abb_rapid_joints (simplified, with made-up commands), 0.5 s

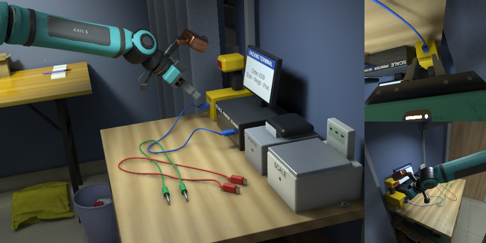R joints -19 9 100 -28 33 40, 852 219 913, 68 -3 -73, 5 100 0, 34. Camera 500 -1044 1338, 22 90 -37, 96 -27 -9
MoveAbsJ [-19.4,9.4,99.8,-27.7,33.0,40.4], v10, fine, tool0;
g_MoveTo 33.7;

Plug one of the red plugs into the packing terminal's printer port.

MoveAbsJ [-10.4,4.8,102.0,-21.4,37.5,41.1], v300, fine, tool0;
g_MoveTo 19.7;
